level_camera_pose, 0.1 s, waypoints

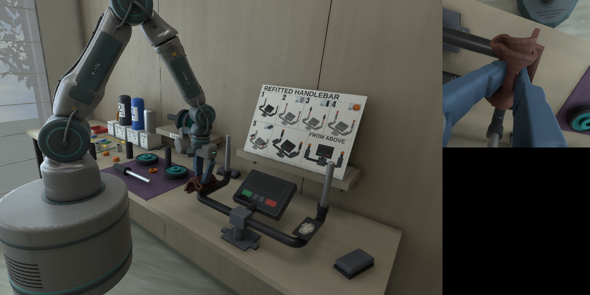R -60 436 891, -1 100 0, -77 -1 64, 14. Base. Camera 579, 1 32 95, 100 -4 0
R485609473499600500423499564014 B500500500

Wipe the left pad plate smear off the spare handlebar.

R494611483499600500423500564000 B500499500
